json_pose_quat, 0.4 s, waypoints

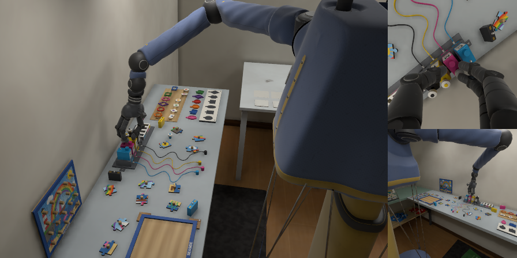R 789 -314 924, 16 15 -97, 61 76 22, 24, tips 0 -24 177, 15 23 178, -15 23 177. Base. Camera 265 1012 1842, 14 -84 -53, -99 -17 1
{"arm": {"position": [0.789, -0.314, 0.924], "rotation": [0.052, 0.329, 0.938, 0.100], "gripper": 0.024, "thumb": [0.000, -0.024, 0.177], "index": [0.015, 0.023, 0.178], "middle": [-0.015, 0.023, 0.177]}, "base": [0.000, 0.000, 0.000]}

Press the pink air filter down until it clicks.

{"arm": {"position": [0.790, -0.314, 0.931], "rotation": [0.039, 0.330, 0.939, 0.088], "thumb": [0.000, -0.023, 0.177], "middle": [-0.015, 0.023, 0.180]}}
